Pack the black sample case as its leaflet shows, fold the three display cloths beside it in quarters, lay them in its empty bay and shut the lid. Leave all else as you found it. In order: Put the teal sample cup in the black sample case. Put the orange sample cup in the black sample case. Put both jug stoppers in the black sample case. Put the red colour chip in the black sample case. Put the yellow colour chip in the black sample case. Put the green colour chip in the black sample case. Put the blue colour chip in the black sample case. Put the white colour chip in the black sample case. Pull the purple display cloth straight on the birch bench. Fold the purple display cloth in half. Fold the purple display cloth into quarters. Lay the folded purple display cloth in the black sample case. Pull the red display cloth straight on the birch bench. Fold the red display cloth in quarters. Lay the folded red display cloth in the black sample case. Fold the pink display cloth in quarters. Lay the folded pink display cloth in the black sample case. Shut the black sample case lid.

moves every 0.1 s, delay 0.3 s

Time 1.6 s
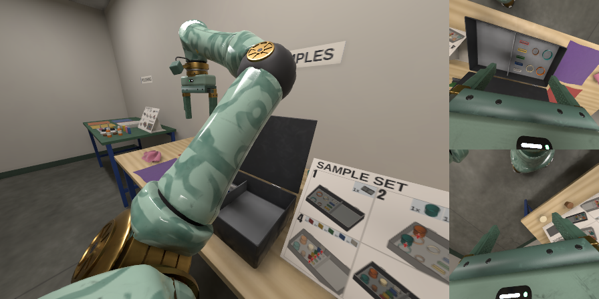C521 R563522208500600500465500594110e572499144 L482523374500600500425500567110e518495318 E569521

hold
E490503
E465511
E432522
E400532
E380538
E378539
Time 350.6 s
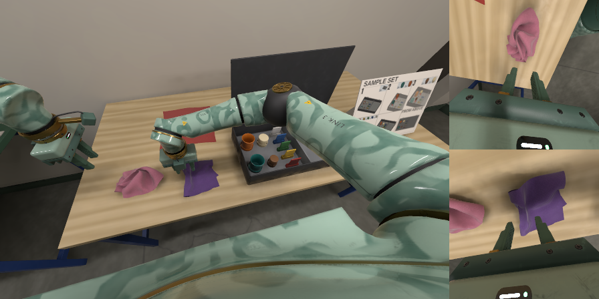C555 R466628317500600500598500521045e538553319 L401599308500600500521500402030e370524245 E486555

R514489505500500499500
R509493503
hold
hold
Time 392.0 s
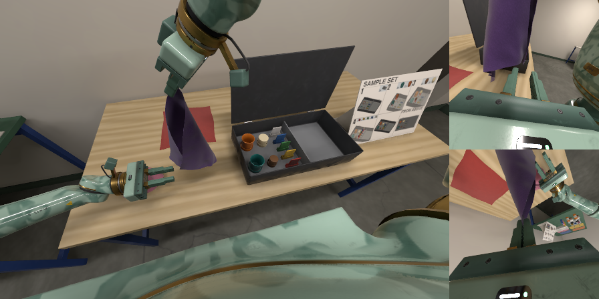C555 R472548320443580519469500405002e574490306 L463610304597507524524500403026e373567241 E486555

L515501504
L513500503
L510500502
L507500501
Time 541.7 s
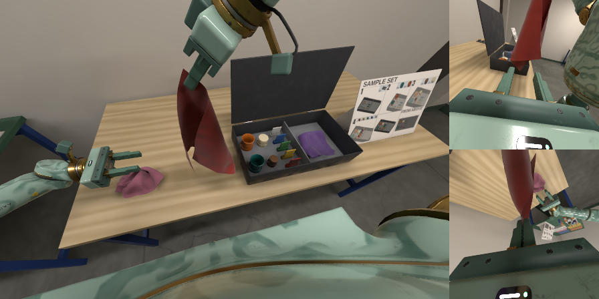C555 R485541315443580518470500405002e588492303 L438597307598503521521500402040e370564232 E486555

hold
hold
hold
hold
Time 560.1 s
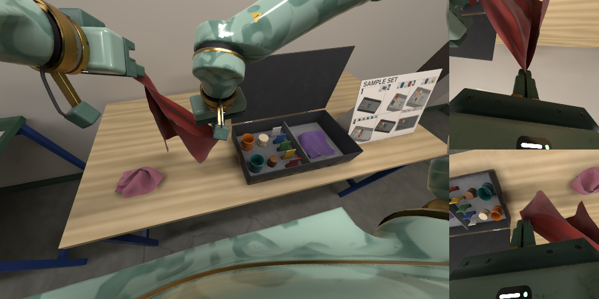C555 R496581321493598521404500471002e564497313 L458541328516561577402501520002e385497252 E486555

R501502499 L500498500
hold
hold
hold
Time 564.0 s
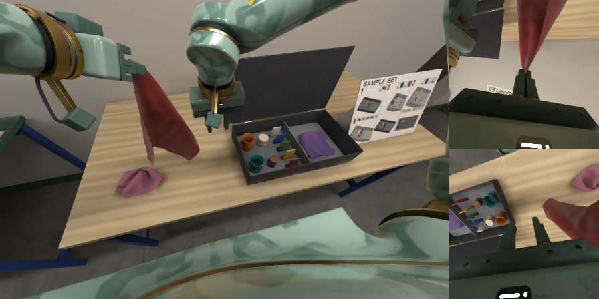C555 R497577321498599511401500486035e566497313 L458541328522557579404500527002e383498251 E486555

R504502502490514503500
R503503501490515503500
R503504501490514504500
R502504502490514504500
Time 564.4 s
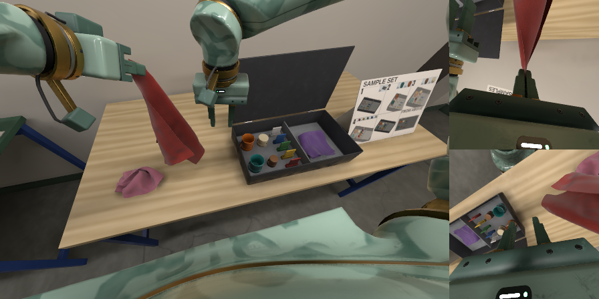C555 R500575322497600496400498508035e570500314 L458541328522557579404500527002e383498251 E486555

R502504501490514504500
R502504501490514504500
R503504502490514503500
R503504502490515503500
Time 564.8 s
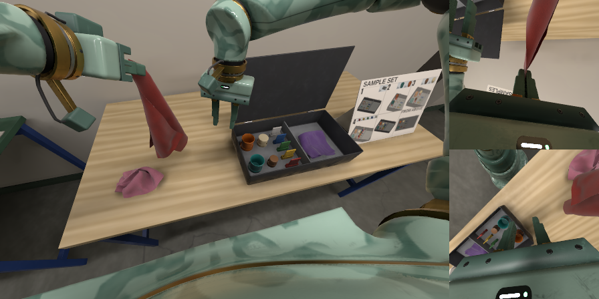C555 R501577323490598482405495530035e575506316 L458541328522557579404500527002e383498251 E486555

R502503501490515504500
R501503502490514504500
R501504502490513505500
R500505502491513506500
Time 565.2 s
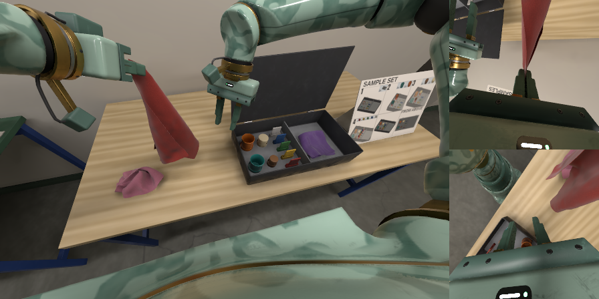C555 R502578324480594471414497550035e580512317 L458541328522557579404500527002e383498251 E486555

R500505501491513507500e516513498
R498506500492513509500
R497507500493512511500
R496507500493511512500
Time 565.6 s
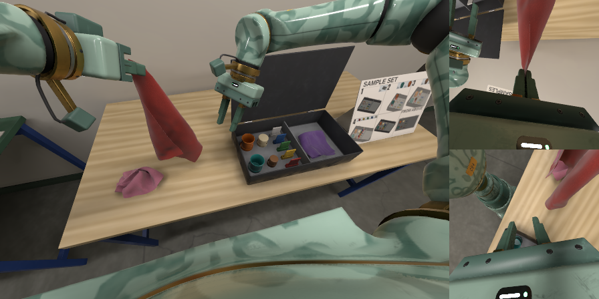C555 R502580325466587463426499567035e586519317 L458541328522557579404500527002e383498251 E486555

R496507501493511512500
R496508501493511513500
R496508500493511513500
R496507500493511512500
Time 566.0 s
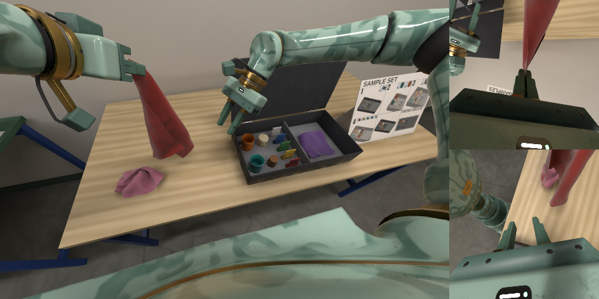C555 R500583325446575462439496579035e594528315 L458541328522557579404500527002e383499251 E486555

R497507501493511512500
R497507502493512513500
R497507502493512513500
R497507501493511512500
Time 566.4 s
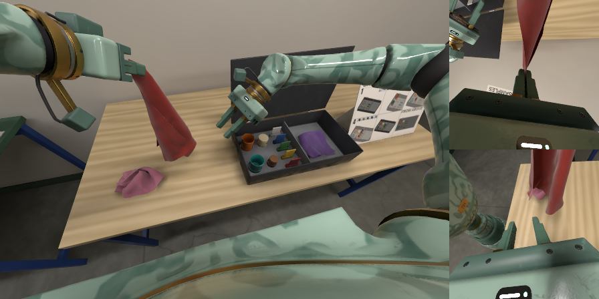C555 R498586326428560465454496589035e601538312 L458541328522557579404500527002e383499251 E486555

R497506501494510511500
R498505501495509510500
R499504501496507508500
R499502501498505505500
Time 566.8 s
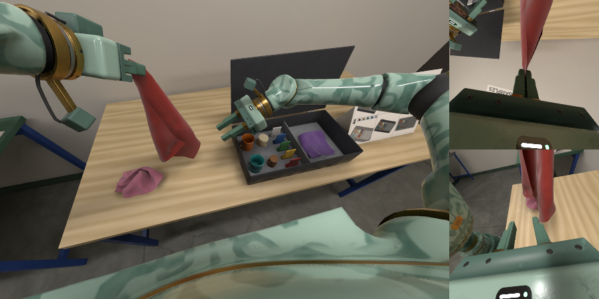C555 R497590327413542473470498595035e606548308 L458541328522557579404500527002e383499251 E486555

R500501500499502502500
R500500500
hold
hold
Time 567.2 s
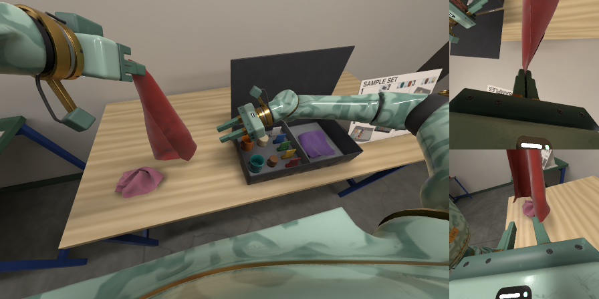C555 R497591328407532480479500598035e608553305 L458541328522557579404500527002e383498251 E486555

hold
hold
hold
hold
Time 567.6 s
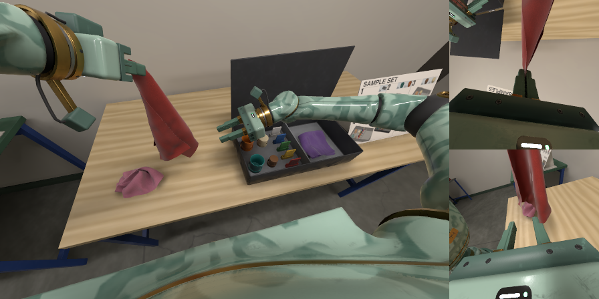C555 R497591328408532480479501598035e608553305 L458541328522557579404500527002e383498251 E486555

hold
hold
hold
hold
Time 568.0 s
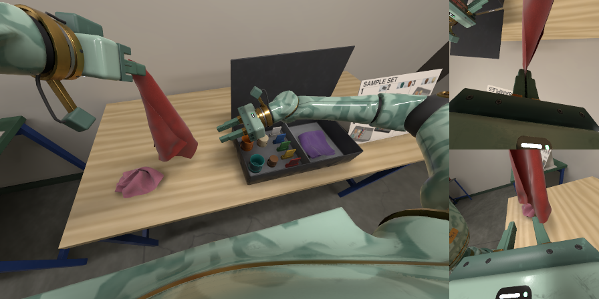C555 R497591328408532480479501598035e608553305 L458541328522557579404500527002e383498251 E486555

hold
hold
hold
hold
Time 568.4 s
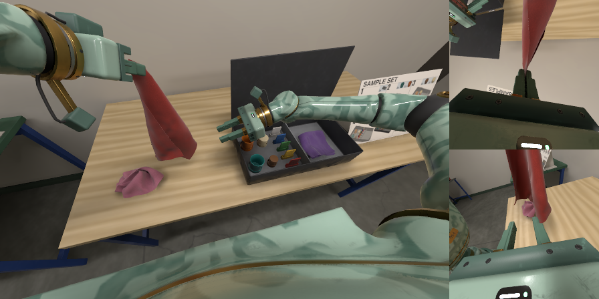C555 R497591328408532480479501598035e608553305 L458541328522557579404500527002e383498251 E486555

hold
hold
hold
hold
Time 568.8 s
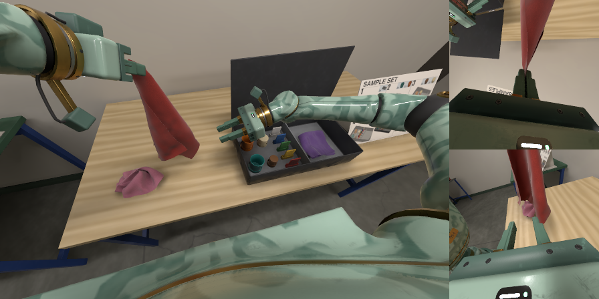C555 R497591328408532480479501598035e608553305 L458541328522557579404500527002e383498251 E486555

hold
hold
hold
hold
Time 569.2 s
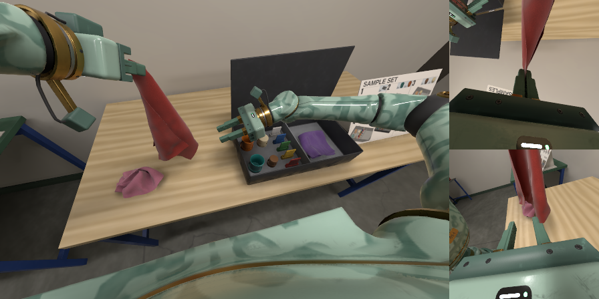C555 R497591328408532480479501598035e608553305 L458541328522557579404500527002e383498251 E486555

hold
hold
hold
hold
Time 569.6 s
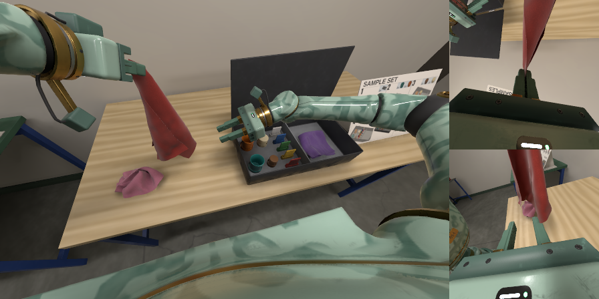C555 R497591328408532480479501598035e608553305 L458541328522557579404500527002e383498251 E486555

hold
hold
hold
hold
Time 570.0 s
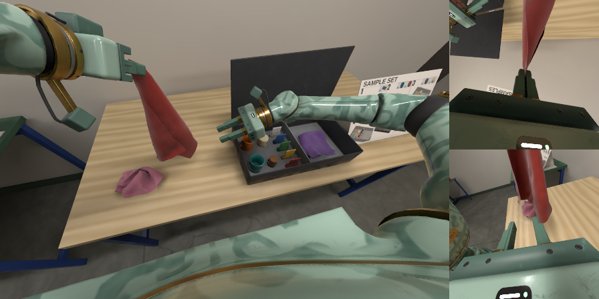C555 R497591328408532480479501598035e608553305 L458541328522557579404500527002e383498251 E486555

hold
hold
hold
hold
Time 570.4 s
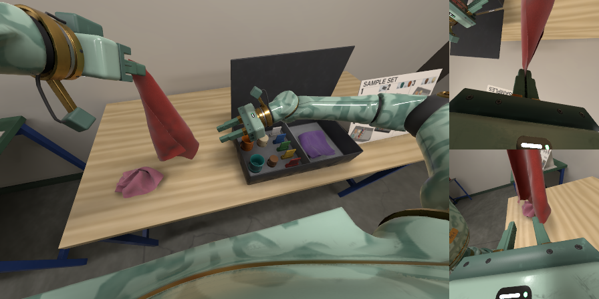C555 R497591328408532480479501598035e608553305 L458541328522557579404500527002e383498251 E486555

hold
hold
hold
hold
